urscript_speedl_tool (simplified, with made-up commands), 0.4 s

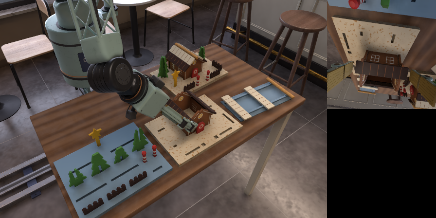R 46 635 628, 54 76 37, -57 0 82, 161. Base. Camera 723, -1 70 71, 100 1 0

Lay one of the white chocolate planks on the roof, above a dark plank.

speedl(in_tool([-0.001, -0.002, -0.044, 0.00, 0.00, 0.00]), a=5)
rq_move(22)
set_base([0.000, 0.000, 0.000])
